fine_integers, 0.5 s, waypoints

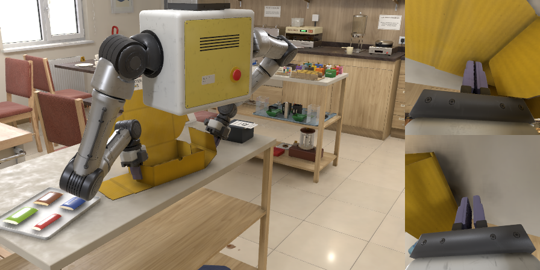R 274 -324 50, 1 53 -85, -2 -85 -53, 8. L 262 58 32, -18 -8 -98, 34 -94 1, 2. Base. Camera -936 857 665, 69 -65 -32, -68 -73 0
27389,-32400,5017,-25809,285,-68,800,26229,5780,3211,30355,5298,-2960,220,0,0,0

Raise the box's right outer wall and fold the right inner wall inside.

27305,-27668,5118,-24842,256,-126,2248,26282,5744,3026,30343,5302,-3460,21,-2,-9,1
